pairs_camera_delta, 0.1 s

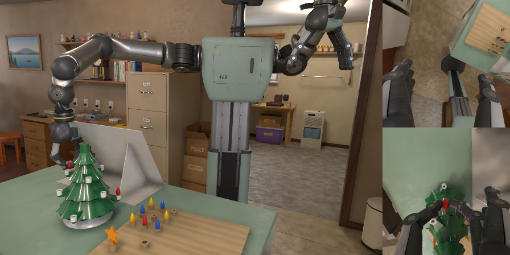R -407 121 895, 0 97 23, 54 -19 82, 9, tips 0 -15 144, 23 81 144, 0 12 146, -23 82 143. L 352 -177 743, -2 98 20, -100 -4 9, 126, tips 0 76 145, 23 -74 147, 0 -74 147, -23 -74 147. Base. Camera 471, 2 -98 -20

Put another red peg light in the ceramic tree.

R: position x=-4 y=+23 z=+4 rotation rx=-0.1 ry=-1.1 rz=+0.2 grip=-9 thumb thumb_x=+0 thumb_y=+8 thumb_z=-3 index index_x=+0 index_y=+0 index_z=+0 middle middle_x=+0 middle_y=-13 middle_z=-5 ring ring_x=+0 ring_y=+0 ring_z=+0 | L: position x=+1 y=+0 z=+0 rotation rx=+0.0 ry=+0.0 rz=+0.1 | base forward=+0 left=+0 turn_left=+0.0
